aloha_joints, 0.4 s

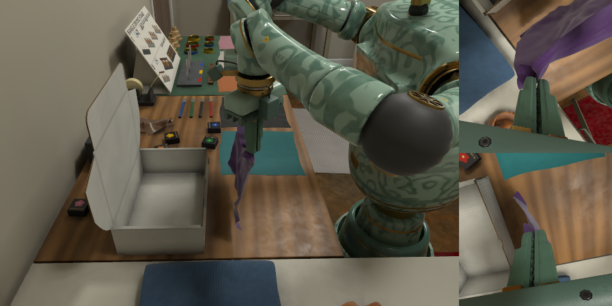R joints 118 10 -91 92 144 -112 29, 455 13 265, 0 0 -100, -100 1 0, 1. L joints 120 47 -94 112 146 -117 57, 455 204 264, -1 0 -100, -74 -67 0, 2. Torso joints 266. Base. Camera 508 785 648, -1 -82 -57, -100 1 0
[2.093, 0.822, -1.633, 1.948, 2.543, -2.045, 0.987, 0.02, 2.060, 0.176, -1.586, 1.600, 2.506, -1.952, 0.502, 0.01, 0.266, 0.000, 0.000, 0.000]

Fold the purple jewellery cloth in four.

[2.097, 0.826, -1.633, 1.957, 2.543, -2.043, 0.993, 0.04, 2.067, 0.177, -1.587, 1.610, 2.502, -1.947, 0.515, 0.00, 0.266, -0.019, 0.000, 0.000]
